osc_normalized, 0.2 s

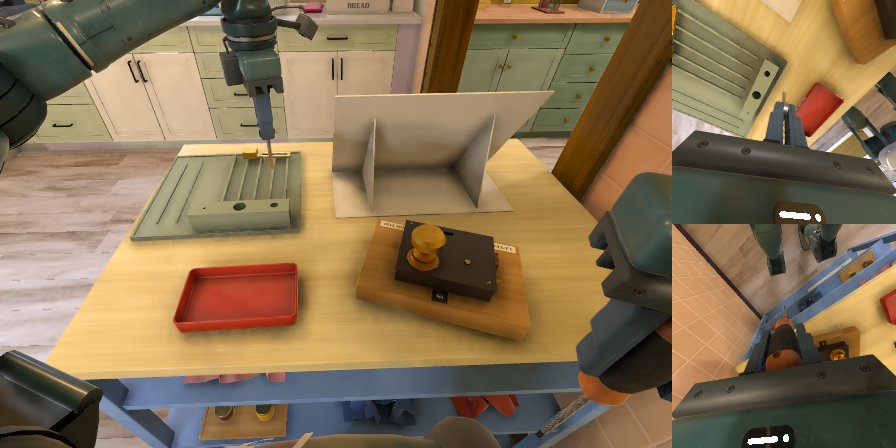R 259 -120 266, -1 0 -100, 4 100 -1, 33. L 525 293 239, 1 0 -100, -75 -66 -1, 5. Base. Head 19 42. Camera 108 28 470, 70 25 -67, 33 -94 0

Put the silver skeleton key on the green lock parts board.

[0.000, 0.000, 0.000, 0.000, 0.000, 0.000, 1.00, 0.023, 0.281, -0.026, -0.004, 0.002, 0.169, 1.00, 0.000, 0.000, 0.000, 0.000, 0.000]
